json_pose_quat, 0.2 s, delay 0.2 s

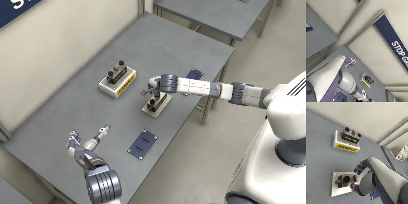R 601 -246 109, 0 0 -100, 84 -55 0, 34, tips 15 22 124, 24 71 126, 7 72 125, -10 40 66, -21 39 60. L 555 183 442, 40 -88 -25, -79 -47 39, 96, tips 15 12 123, 21 -106 124, 4 -106 125, -13 -107 122, -28 -104 102. Camera 168 422 1175, 32 -48 -82, -84 -55 0
{"right": {"position": [0.601, -0.246, 0.109], "rotation": [0.001, 0.879, 0.476, -0.001], "gripper": 0.034, "thumb": [0.015, 0.022, 0.124], "index": [0.024, 0.071, 0.126], "middle": [0.007, 0.072, 0.125], "ring": [-0.010, 0.040, 0.066], "little": [-0.021, 0.039, 0.060]}, "left": {"position": [0.555, 0.183, 0.442], "rotation": [0.432, 0.738, -0.281, 0.436], "gripper": 0.096, "thumb": [0.015, 0.012, 0.123], "index": [0.021, -0.106, 0.124], "middle": [0.004, -0.106, 0.125], "ring": [-0.013, -0.107, 0.122], "little": [-0.028, -0.104, 0.102]}}

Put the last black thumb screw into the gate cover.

{"right": {"position": [0.567, -0.344, 0.117], "rotation": [-0.001, 0.748, 0.664, -0.002], "thumb": [0.014, 0.023, 0.124], "index": [0.024, 0.072, 0.126]}, "left": {"position": [0.554, 0.181, 0.443], "rotation": [0.431, 0.738, -0.281, 0.436]}}
